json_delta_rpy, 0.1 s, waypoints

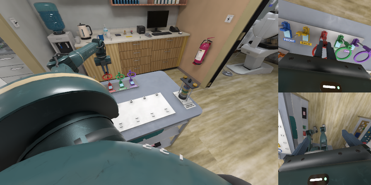R 351 -225 359, 0 0 -100, 0 -100 0, 110. L 342 712 148, 1 0 -100, 91 -40 1, 14. Base. Head 46 44. Camera 85 58 546, 50 52 -69, 72 -69 0

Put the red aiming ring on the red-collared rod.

{"right": {"position": {"x": -0.1, "y": 1.6, "z": -0.6}, "rotation": {"roll": -0.1, "pitch": 0.0, "yaw": 0.0}}, "left": {"position": {"x": 0.0, "y": 0.0, "z": -30.0}, "rotation": {"roll": -0.4, "pitch": 0.5, "yaw": -0.2}, "grip": 0.06}, "base": {"forward": 0.3, "left": -0.2, "turn_left": 0.0}, "head": {"pan": -0.3, "tilt": 0.0}}
